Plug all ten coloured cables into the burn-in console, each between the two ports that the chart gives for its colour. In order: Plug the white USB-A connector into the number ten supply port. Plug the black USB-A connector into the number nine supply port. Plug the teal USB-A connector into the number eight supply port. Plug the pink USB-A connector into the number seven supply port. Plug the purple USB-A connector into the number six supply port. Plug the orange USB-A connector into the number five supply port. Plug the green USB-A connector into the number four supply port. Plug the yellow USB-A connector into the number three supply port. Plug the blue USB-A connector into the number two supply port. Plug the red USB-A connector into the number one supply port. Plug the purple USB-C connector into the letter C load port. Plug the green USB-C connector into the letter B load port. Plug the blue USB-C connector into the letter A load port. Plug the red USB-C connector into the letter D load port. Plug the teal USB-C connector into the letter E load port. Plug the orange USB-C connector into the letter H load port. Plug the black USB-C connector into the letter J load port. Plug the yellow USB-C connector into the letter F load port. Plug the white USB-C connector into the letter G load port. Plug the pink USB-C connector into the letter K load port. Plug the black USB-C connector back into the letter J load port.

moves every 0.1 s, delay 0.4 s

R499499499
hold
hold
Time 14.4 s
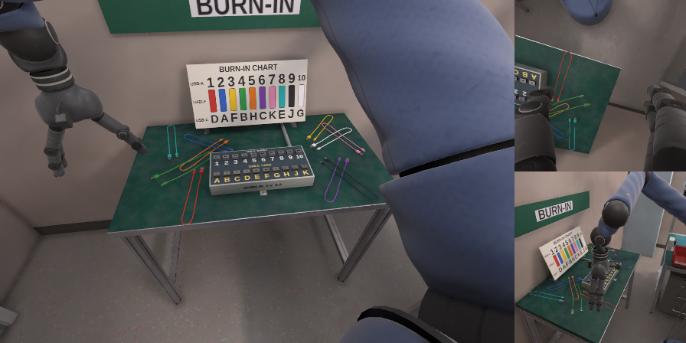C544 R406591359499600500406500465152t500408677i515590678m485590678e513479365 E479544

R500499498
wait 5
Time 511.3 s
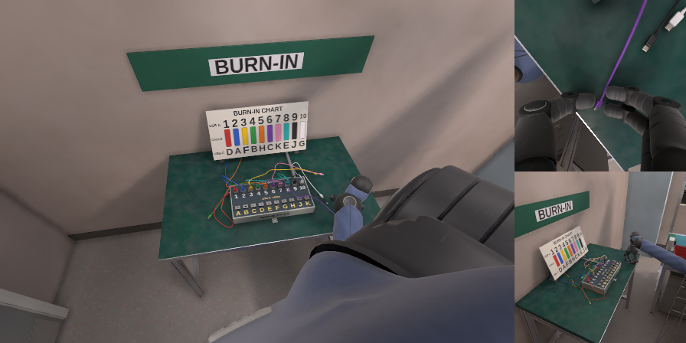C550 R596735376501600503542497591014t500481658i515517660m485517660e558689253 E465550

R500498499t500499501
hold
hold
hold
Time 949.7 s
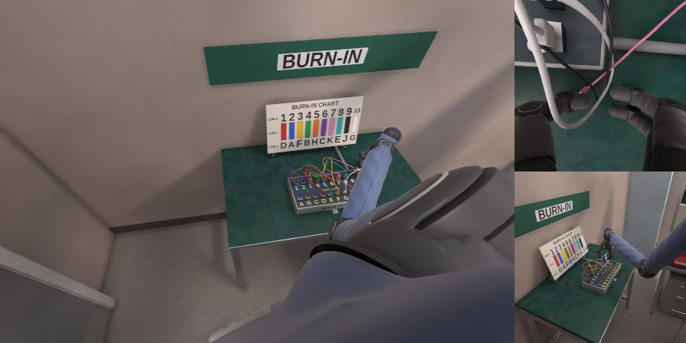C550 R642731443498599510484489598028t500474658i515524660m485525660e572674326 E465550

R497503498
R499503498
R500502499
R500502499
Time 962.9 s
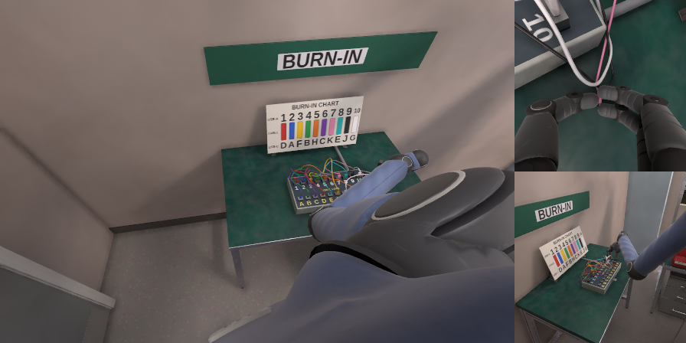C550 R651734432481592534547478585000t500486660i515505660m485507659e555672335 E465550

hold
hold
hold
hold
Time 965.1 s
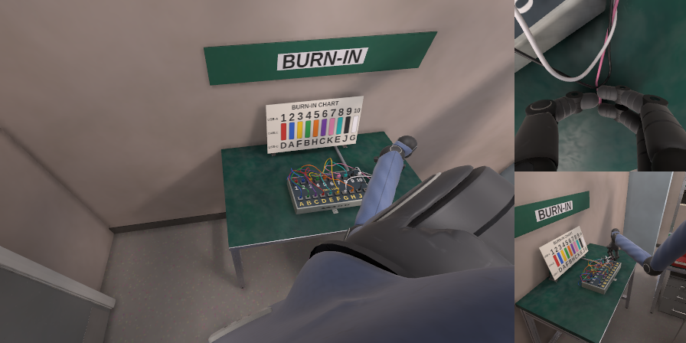C550 R657735428500600500541500591000t500486660i515505660m485507659e583673320 E465550

Rt500498500m500503500
Ri500501500
hold
hold
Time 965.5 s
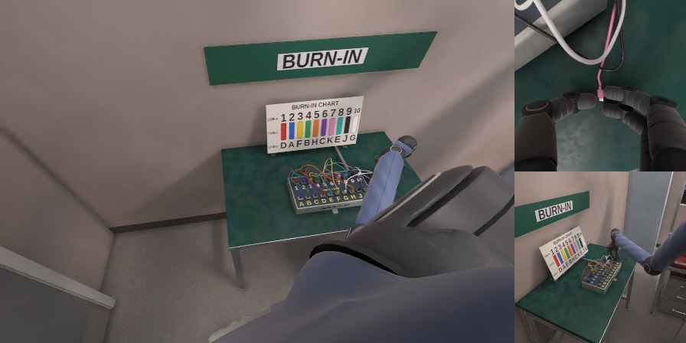C550 R657735428500600500541500591015t500480659i515517660m485517660e583673321 E465550

hold
hold
hold
Rt500498500i500502500m500502500
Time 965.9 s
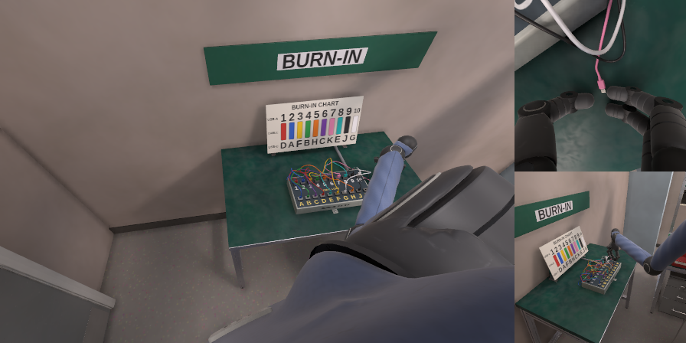C550 R657735428500600500541500591018t500479659i515519660m485519660e583673321 E465550

hold
R497498500500498500500
R493498502500495500500
R488498504500495499500
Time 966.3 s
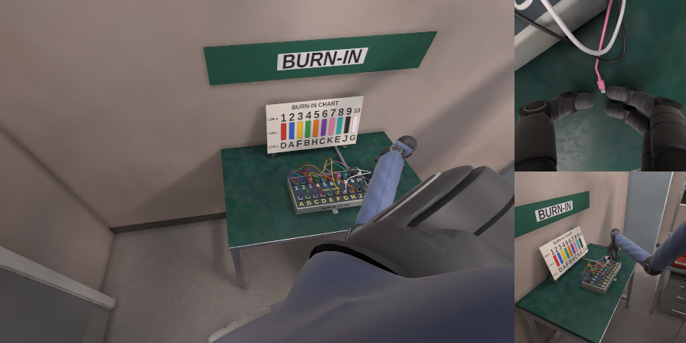C550 R657735428500600500541500591018t500479659i515520660m485519660e583673321 E465550

R485498506
R486498506
R489498504
R492498502
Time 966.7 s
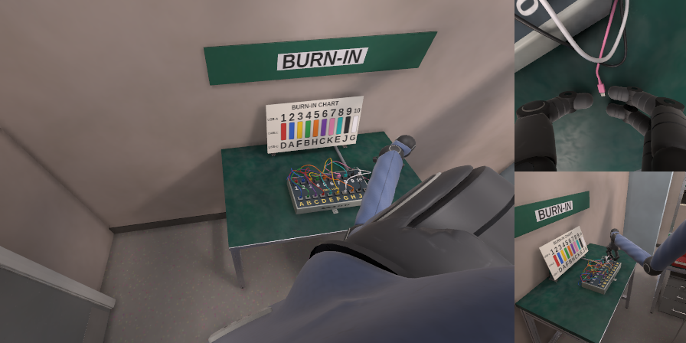C550 R655735429500600500536500593021t500478659i515521660m485521660e582674320 E465550

hold
hold
hold
R500499499
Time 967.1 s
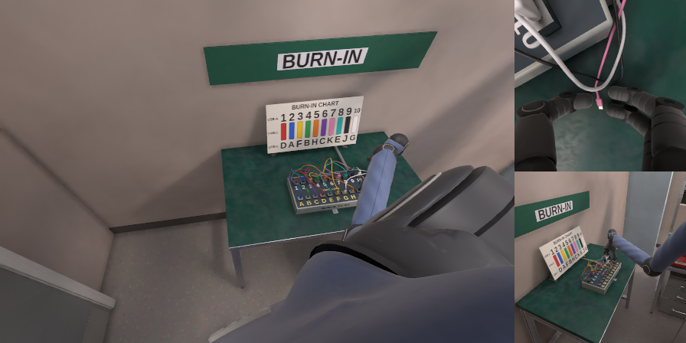C550 R650735431501600500536500593021t500478659i515521660m485521660e580674320 E465550

R500501499
R500502499
R500502499
R500498499
hold
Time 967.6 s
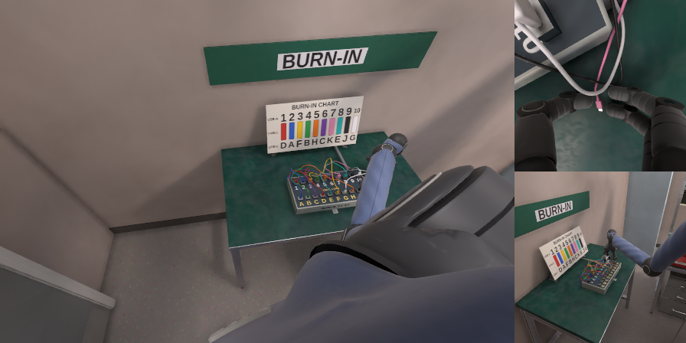C550 R650735432500600500536500593021t500478659i515521660m485521660e580674321 E465550

hold
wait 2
R499498498
hold
R500499498500500501500
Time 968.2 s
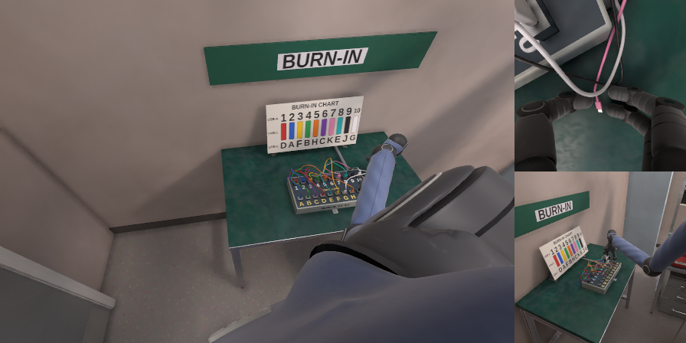C550 R650736432500600500536500593021t500477659i515521660m485521660e580674321 E465550

R501499498
R501499499
Rt500504500i500497500m500497500
Rt500506500i500495500m500495500
hold
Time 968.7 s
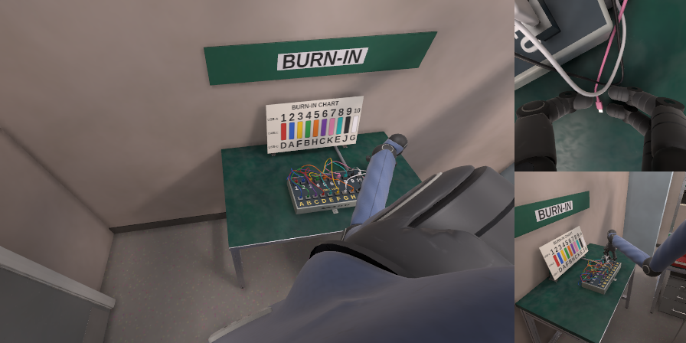C550 R650736432500600500536500593021t500477658i515521660m485521660e580674321 E465550

Rt500504500i500495500m500495500
Rt500503500i500495500m500496500
R500500498i500495500m500496500
Rt500498500i500495500m500501500
